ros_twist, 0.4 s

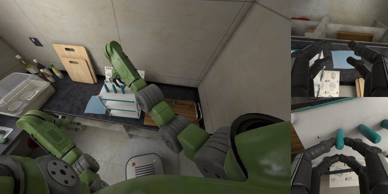R 599 76 383, 0 -1 -100, 42 91 -1, 10, tips 19 -12 146, 18 14 146, -18 4 143, -18 -6 143. L 398 434 247, 22 -6 -97, 26 96 0, 32, tips 18 24 146, 18 -24 147, -18 -24 146, -18 24 146. Base. Camera 106 -9 900, 57 -9 -81, -16 -99 0

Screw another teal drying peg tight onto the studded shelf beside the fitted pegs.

right_twist: {linear: {x: -0.019, y: -0.018, z: -0.001}, angular: {x: 0.00, y: 0.00, z: -1.40}}
right_gripper: {position: 0.000}
right_thumb: {thumb_x: 0.000, thumb_y: 0.000, thumb_z: 0.000}
right_index: {index_x: 0.000, index_y: 0.000, index_z: 0.000}
right_middle: {middle_x: 0.000, middle_y: 0.000, middle_z: 0.000}
right_ring: {ring_x: 0.000, ring_y: 0.000, ring_z: 0.000}
left_twist: {linear: {x: 0.000, y: 0.000, z: 0.000}, angular: {x: 0.00, y: 0.00, z: 0.00}}
left_gripper: {position: 0.032}
left_thumb: {thumb_x: 0.000, thumb_y: 0.000, thumb_z: 0.000}
left_index: {index_x: 0.000, index_y: 0.000, index_z: 0.000}
left_middle: {middle_x: 0.000, middle_y: 0.000, middle_z: 0.000}
left_ring: {ring_x: 0.000, ring_y: 0.000, ring_z: 0.000}
cmd_vel: {linear: {x: 0.000, y: 0.000}, angular: {z: 0.000}}
